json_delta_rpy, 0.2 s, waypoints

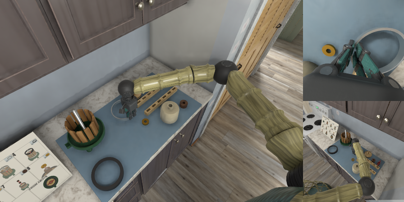R 820 -163 63, -1 -1 -100, 100 -2 -1, 8. Base. Camera 336 187 923, 42 -46 -78, -74 -68 0

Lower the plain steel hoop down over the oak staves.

{"arm": {"position": {"x": -6.8, "y": 7.4, "z": 40.0}, "rotation": {"roll": -0.3, "pitch": -0.3, "yaw": 0.8}, "grip": 0.00}, "base": {"forward": 0.2, "left": 0.0, "turn_left": 0.0}}
